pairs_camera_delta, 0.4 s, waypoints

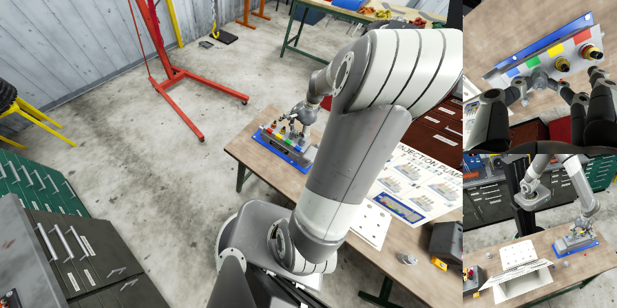R 328 -118 794, 0 49 87, -32 -83 46, 24, tips 0 -25 175, 30 99 175, 0 22 177, -30 97 176. Base. Camera 820, 0 -49 -87

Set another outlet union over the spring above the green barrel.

position x=+1 y=+1 z=+3 rotation rx=+0.0 ry=+0.1 rz=+0.1 grip=-15 thumb thumb_x=+0 thumb_y=+26 thumb_z=-11 index index_x=+0 index_y=+0 index_z=+0 middle middle_x=+0 middle_y=-38 middle_z=-19 ring ring_x=+0 ring_y=+0 ring_z=+0 | base forward=+0 left=+0 turn_left=+0.0
